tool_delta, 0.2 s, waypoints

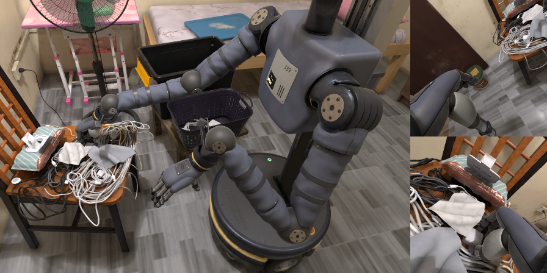R -414 843 803, -3 99 -10, -100 -3 7, 16, tips 15 25 125, 14 68 126, 6 43 70, -10 40 61, -21 40 55. L -39 672 472, 0 100 0, 97 0 26, 96, tips 15 12 123, 21 -106 124, 4 -106 125, -13 -107 122, -28 -104 102. Camera 1317, 4 69 72, 100 -6 0

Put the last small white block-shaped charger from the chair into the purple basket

R484492458500500499486t502522494i504478493m500500496r500501497l500501497 L500500499
